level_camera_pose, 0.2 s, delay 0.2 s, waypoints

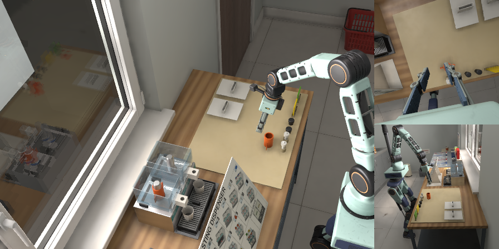R 194 1390 1202, -17 98 7, 36 0 93, 48. Base. Camera 1583, -6 75 66, 100 8 0
R549847550483598507536500593048 B500500500

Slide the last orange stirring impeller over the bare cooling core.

R559863558481598508536500593048
